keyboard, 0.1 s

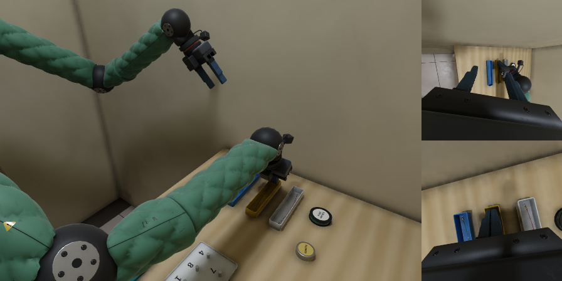R 209 528 665, 29 87 39, 80 0 -60, 1. L 18 251 815, 59 81 -9, 52 -46 -72, 60. Camera 566, 0 50 87, 100 0 0

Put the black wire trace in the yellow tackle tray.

R> f4 x1
